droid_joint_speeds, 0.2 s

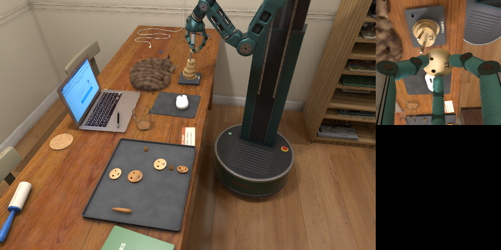R joints 80 15 124 -19 -103 -161, 114 -382 216, 0 0 -100, 32 95 0, 35, tips 0 -25 153, 24 14 152, -22 13 153. Torso joints 707. Base. Camera 1299 130 827, -67 -32 -67, -41 91 -2

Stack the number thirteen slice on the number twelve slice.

[0.16, 0.11, -0.33, 0.08, 0.24, -0.02, 0.86, 0.000, 0.000, 0.000, 0.000, 0.000, 0.000, 0.000, 0.000, 0.000, 0.000, 0.000, 0.000, 0.00]
